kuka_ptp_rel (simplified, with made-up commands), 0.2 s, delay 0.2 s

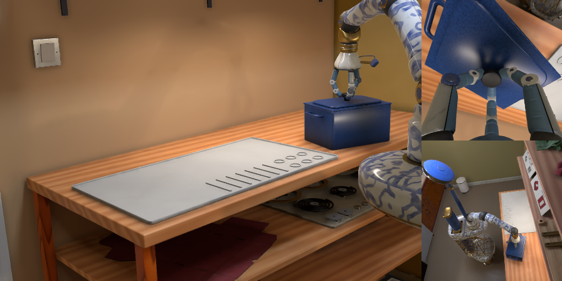R joints 39 45 8 63 -6 69 -112, 555 -340 169, 6 -4 -100, 17 98 -3, 29, tips 0 -24 146, 20 12 147, -18 10 146. Torso joints 578. Base. Camera -547 1294 505, 72 -65 -25, -67 -74 -4

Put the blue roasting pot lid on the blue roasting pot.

PTP_REL {A1 -0.03, A2 0.05, A3 0.00, A4 -0.10, A5 -0.01, A6 0.05, A7 0.02}
GRIP(37.3)
SET_thumb({thumb_x 0.0, thumb_y -2.9, thumb_z 0.3})
SET_index({index_x 2.6, index_y 1.5, index_z 0.4})
SET_middle({middle_x -2.6, middle_y 1.4, middle_z 0.4})
